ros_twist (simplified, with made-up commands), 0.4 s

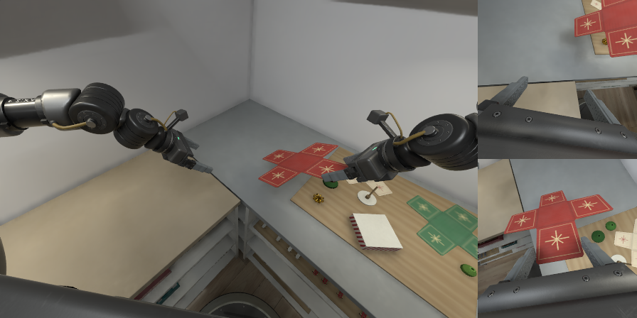R 475 -205 1054, 40 39 -83, 71 -71 0, 89. L 513 190 1000, 39 -51 -77, -80 -60 0, 110. Base. Camera 129 11 1419, 68 10 -73, 14 -99 0

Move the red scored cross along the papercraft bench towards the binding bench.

right_twist: {linear: {x: 0.126, y: 0.099, z: -0.074}, angular: {x: -0.01, y: 0.01, z: 0.74}}
right_gripper: {position: 0.078}
left_twist: {linear: {x: 0.000, y: 0.000, z: 0.000}, angular: {x: 0.00, y: 0.00, z: 0.00}}
left_gripper: {position: 0.110}
cmd_vel: {linear: {x: 0.000, y: 0.000}, angular: {z: 0.000}}
